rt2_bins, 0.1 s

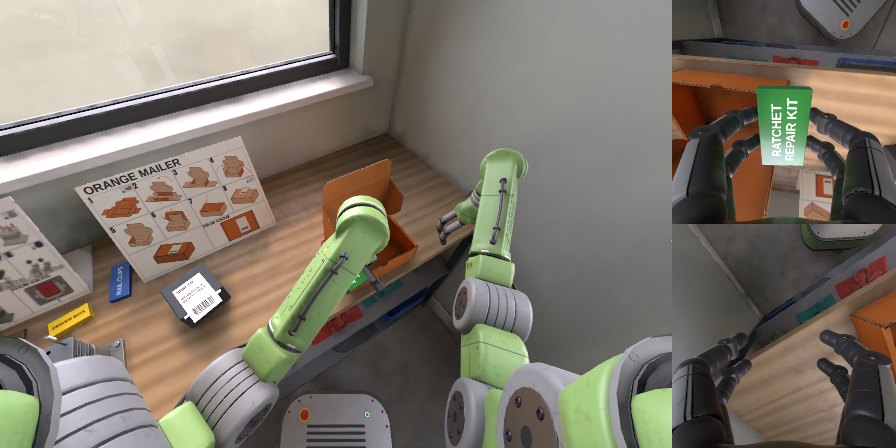R 542 -361 944, 0 0 -100, 2 100 0, 80, tips 18 -48 147, 18 48 147, -18 48 146, -18 -49 147. L 409 -30 996, 23 5 -97, -54 84 -9, 50, tips 19 32 146, 18 -33 146, -18 -33 147, -18 32 146. Base. Head 0 52. Camera 108 -1 1559, 62 0 -79, 0 -100 0

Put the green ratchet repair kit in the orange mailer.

0 128 128 128 128 128 128 93 128 128 128 128 128 128 128 128 128 128 128 128 140 114 126 130 129 126 185 128 128 128 128 128 128 128 128 128 128 128 128 128 128 128 128 128
